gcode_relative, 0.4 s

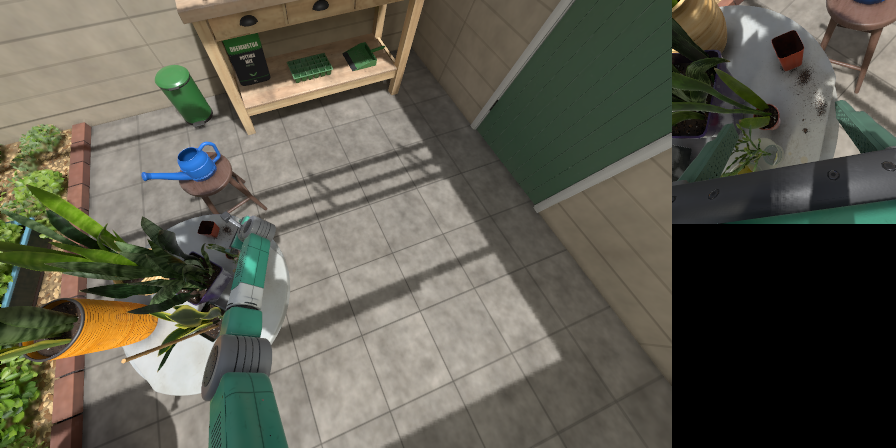R 495 387 736, 14 66 -74, 98 -21 0, 108. Camera 256 3 1523, 36 2 -93, 5 -100 0

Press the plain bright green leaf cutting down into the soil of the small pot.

G91 G1 X2.3 Y9.8 Z-10.6
